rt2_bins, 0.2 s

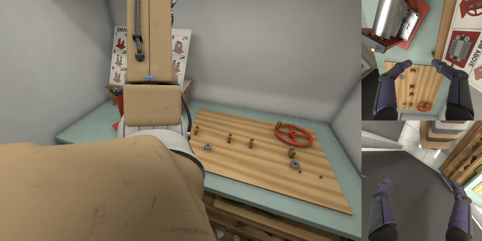R 347 -215 298, 0 0 -100, 0 100 0, 126, tips 0 -74 146, 0 74 147. L 82 726 220, -1 0 -100, 37 93 0, 42, tips 0 30 146, 0 -29 147. Base. Head 80 36. Camera 46 89 479, 14 79 -59, 99 -17 0

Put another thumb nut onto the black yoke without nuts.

0 128 128 128 128 128 128 0 128 128 128 128 128 128 157 116 117 127 128 164 169 128 128 128 128 128 128 128 128 128 128 128
